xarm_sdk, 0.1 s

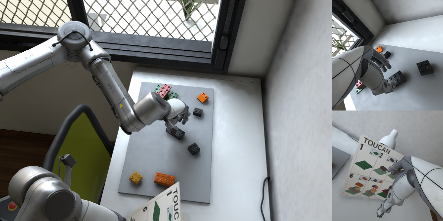R 602 99 1029, 0 0 -100, 100 0 0, 104, tips 9 -10 133, 25 112 135, 7 113 135, -11 113 131. L 622 544 837, 1 0 -100, -36 -93 0, 41, tips 14 -22 134, 25 -79 135, 7 -79 135, -11 -44 71. Base. Camera 773 -36 1764, -18 55 -81, 94 33 1
right.set_servo_cartesian([601.8, 98.7, 1029.5, -179.9, 0.1, 90.0])
right.set_gripper_position(850)
right.move_thumb(8.8, -10.0, 133.1)
right.move_index(24.9, 112.2, 134.9)
right.move_middle(6.5, 112.7, 135.3)
right.move_ring(-11.4, 113.1, 131.3)
left.set_servo_cartesian([621.9, 544.4, 837.1, -179.9, -0.3, -21.1])
left.set_gripper_position(336)
left.move_thumb(13.9, -22.1, 133.7)
left.move_index(25.4, -79.3, 135.4)
left.move_middle(6.8, -79.1, 135.0)
left.move_ring(-10.7, -43.8, 71.2)
base.move(0.0, 0.0, 0.0)

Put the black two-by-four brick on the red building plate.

right.set_servo_cartesian([601.2, 99.0, 1029.7, -179.9, 0.1, 90.0])
left.set_servo_cartesian([622.0, 543.2, 835.7, -179.8, -0.1, -20.3])
left.set_gripper_position(358)
left.move_thumb(14.0, -20.5, 133.8)
left.move_index(25.4, -80.2, 135.6)
left.move_middle(6.8, -79.9, 135.3)
left.move_ring(-10.7, -43.8, 71.9)
base.move(-0.1, 0.0, 0.0)
